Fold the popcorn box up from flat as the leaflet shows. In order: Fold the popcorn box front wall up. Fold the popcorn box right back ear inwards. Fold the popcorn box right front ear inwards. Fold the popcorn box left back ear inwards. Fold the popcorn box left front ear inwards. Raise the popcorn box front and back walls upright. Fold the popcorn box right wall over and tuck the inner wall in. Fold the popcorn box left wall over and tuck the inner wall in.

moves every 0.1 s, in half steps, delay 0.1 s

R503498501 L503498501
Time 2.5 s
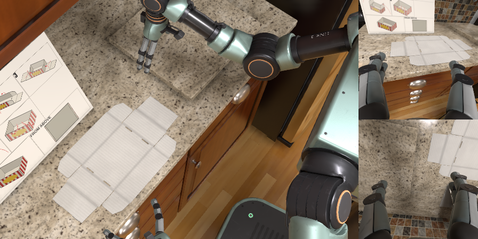C561 R502822482500600500454500411126t500425646i512574647m488574647e573790456 L490852365444533576580496560126t500575645i512426647m488426647e582795283

L501496504
L499490517506504498500
R504498501 L493480540516508497500
L489472560521514494500
L489470573522518489500
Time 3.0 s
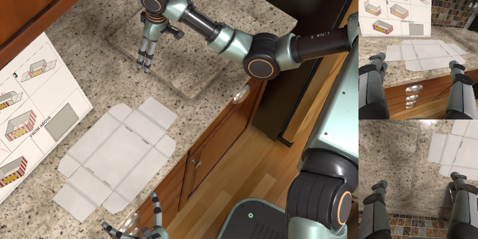C561 R502822482500600500454500411126t500425646i512574647m488574647e573789457 L488848375451526584584486553126t500575645i512426647m488426647e581801288

L491472574519518486500
L495478566515518487500
L500484548509514489500
L502490527504508492500
hold
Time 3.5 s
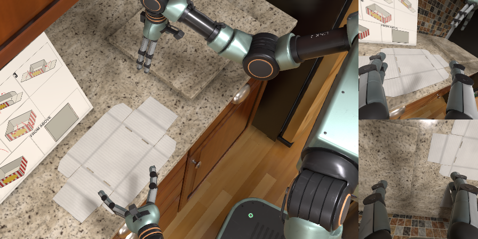C561 R502822482500600500454500411126t500425646i512574647m488574647e573790456 L487844388464521591587473541126t500575645i512426647m488426647e576808299

hold
hold
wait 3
L504496501
hold
hold
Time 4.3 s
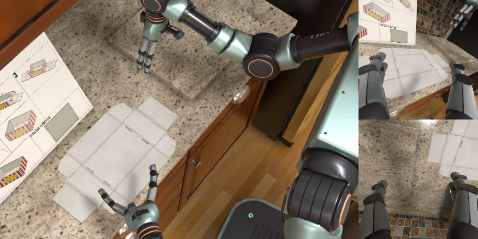C561 R502822482500600500454500411126t500425646i512574647m488574647e573790456 L487843388464521591587473541126t500575645i512426647m488426647e576808299

hold
Lt500501499i500499499m500499499
Lt500508496i500492496m500492496
Lt500517489i500482490m500482490
Lt500523483i500476485m500476485
Lt500520484i500479486m500479486
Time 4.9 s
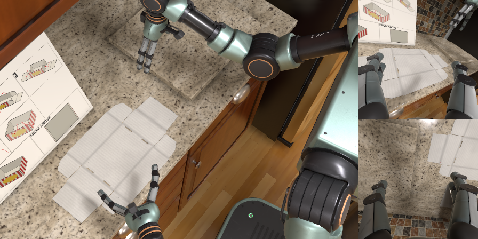C561 R502822482500600500454500411126t500425646i512574647m488574647e573790456 L487843388464521591587473541126t500586639i512415641m488415641e576808299

Li500487490m500487490
hold
hold
hold
Rt500499499i500502499m500502499 Li500499499m500499499
Rt500492496i500509496m500509496
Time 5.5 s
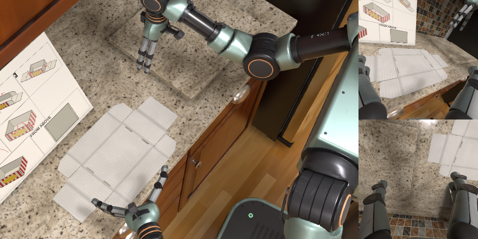C561 R502822482500600500454500411126t500425645i512575646m488575646e573790456 L487843388464521591587473541126t500602626i512399629m488399629e576808299

Rt500482489i500518490m500518490
Rt500477483i500524485m500524485
Rt500480483i500521485m500521485
Rt500488489
hold
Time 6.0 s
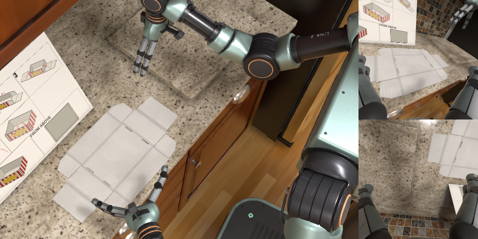C561 R502822482500600500454500411126t500400627i512600630m488600630e573790456 L487843388464521591587473541126t500602626i512399629m488399629e576808299

hold
hold
R516510505479504515500t500507507i500491505m500491505 L503492524502506493500t500492506i500509505m500509505
R530518508459508531500t500512510i500487508m500487508 L500488548504514486500t500488510i500513508m500513508
R543510512450508536500t500512510i500487508m500487508 L500486567504518480500t500488510i500513509m500513509
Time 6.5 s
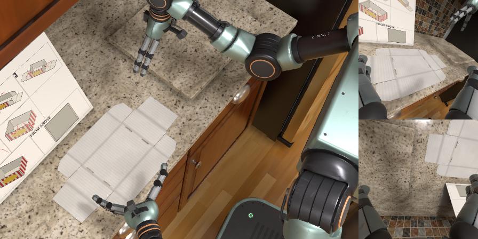C561 R505824482486597482453477415126t500406633i512592635m488592635e579795461 L487842395471521593588466535126t500594632i512408635m488408635e574811303

R553498509449504537500t500514510i500488508m500488508 L499484580501520475500t500489509i500512508m500512508
R559484503454498533500t500512508i500488508m500488508 L499484586497522470500t500488508i500513508m500513508
R562478498459494529500t500512508i500489508m500489508 L498482589491522463500t500488508i500513508m500513508
R555478496465494523500t500511506i500489506m500489506 L499480590483520457500t500488507i500512506m500512506
R544482495473494515500t500509504i500488504m500488504 L499478590476518455500t500490504i500511503m500511503
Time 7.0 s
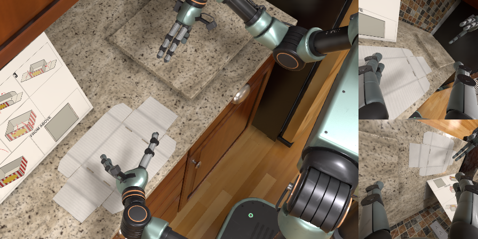C561 R518820482465579450465439429126t500422644i512578645m488578645e603807478 L486839417495531595579443523126t500579643i512424645m488424645e561817327

R527492492481494508500t500509502i500487502m500487502 L499476584469514455500t500491502i500511501m500511501
R510502486489496504500i500488501m500488501 L497470578463510455500i500513500m500513500
R498510473t500504500i500488500m500488500 L498462568457504457500t500496500i500512500m500512500
R490512459499498496500t500505500i500489500m500489500 L502454560454498460500t500494500i500512500m500512500
R484508442502496493500t500510500i500489500m500489500 L505450549453494464500t500490500i500512500m500512500
